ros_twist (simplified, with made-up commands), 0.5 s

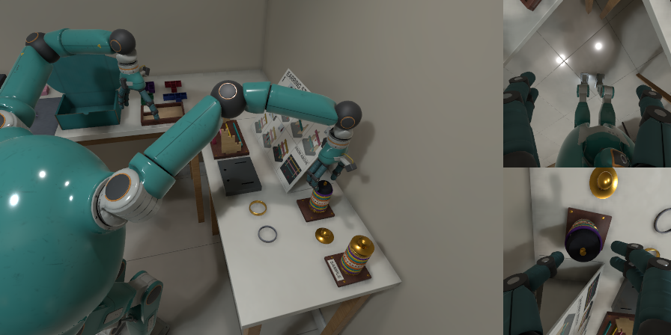R 481 -599 141, -1 1 -100, -83 56 1, 61, tips 0 -39 145, 12 38 146, -12 38 146. L 439 80 190, 0 0 -100, 0 -100 0, 126, tips 0 75 145, 12 -74 147, -12 -74 147. Base. Camera -178 -639 758, 67 29 -69, 45 -89 6

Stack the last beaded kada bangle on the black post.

right_twist: {linear: {x: -0.089, y: 0.155, z: -0.033}, angular: {x: 0.00, y: -0.01, z: 0.20}}
right_gripper: {position: 0.061}
right_thumb: {thumb_x: 0.000, thumb_y: 0.000, thumb_z: 0.000}
right_index: {index_x: 0.000, index_y: 0.000, index_z: 0.000}
right_middle: {middle_x: 0.000, middle_y: 0.000, middle_z: 0.000}
left_twist: {linear: {x: 0.000, y: 0.000, z: 0.000}, angular: {x: 0.00, y: 0.00, z: 0.00}}
left_gripper: {position: 0.126}
left_thumb: {thumb_x: 0.000, thumb_y: 0.000, thumb_z: 0.000}
left_index: {index_x: 0.000, index_y: 0.000, index_z: 0.000}
left_middle: {middle_x: 0.000, middle_y: 0.000, middle_z: 0.000}
cmd_vel: {linear: {x: 0.000, y: 0.000}, angular: {z: 0.000}}
